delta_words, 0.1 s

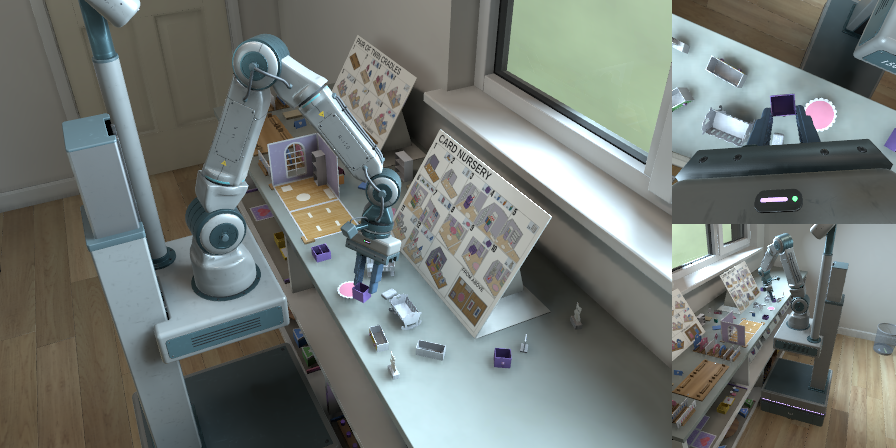R 17 925 1094, -20 95 -23, -76 0 66, 31. Base. Camera 1710, -3 57 82, 100 5 0

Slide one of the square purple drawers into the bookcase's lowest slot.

R left 11 up 42 away 34 ccw 16 tipright 1 close 4 B500500500
